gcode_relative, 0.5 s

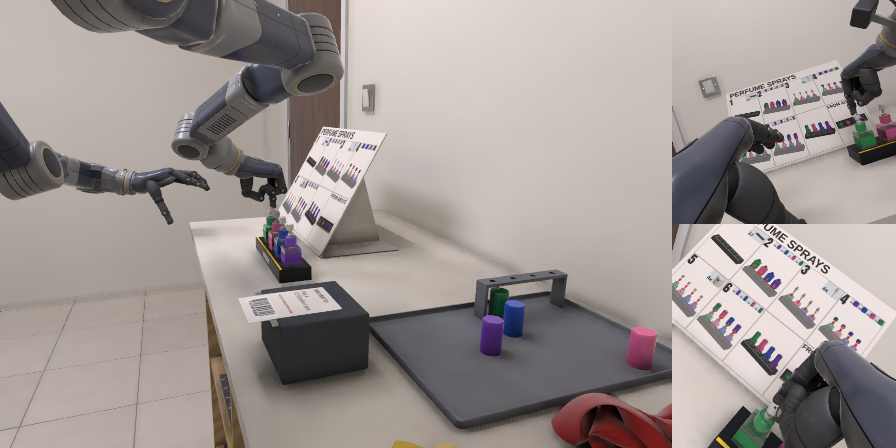R 597 -46 948, 35 -9 -93, 80 -49 34, 0, tips 22 44 80, 17 51 126, 6 44 74, -10 40 66, -22 39 60. L 604 199 929, 16 -73 -66, -57 48 -66, 96, tips 15 12 123, 21 -106 124, 4 -106 125, -13 -107 122, -28 -104 102. Base. Camera -263 -584 1149, 89 39 -24, 41 -91 1

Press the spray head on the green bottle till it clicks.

T1 G91 G1 X0.2 Y-0.5 Z8.4 A0.1 B0.1 C-0.1 S0.0
T1 M100 (index) 0.8 -3.8 -1.5
